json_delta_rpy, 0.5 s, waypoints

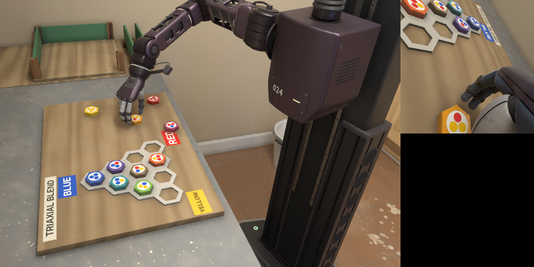R 358 -363 45, 0 0 -100, 88 48 0, 48, tips 13 9 105, 20 71 106, 5 69 105, -8 34 55, -17 33 50. Base. Camera 722 500 632, -47 -67 -57, -83 55 5

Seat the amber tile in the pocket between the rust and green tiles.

{"arm": {"position": {"x": 0.7, "y": -0.5, "z": -9.4}, "grip": 0.42, "thumb": {"thumb_x": 0.1, "thumb_y": 7.0, "thumb_z": 0.0}, "index": {"index_x": 0.1, "index_y": -7.7, "index_z": 0.0}, "middle": {"middle_x": 0.0, "middle_y": -9.3, "middle_z": 0.0}, "little": {"little_x": -0.6, "little_y": 0.0, "little_z": -0.6}}, "base": {"forward": -0.2, "left": -0.1, "turn_left": 0.0}}
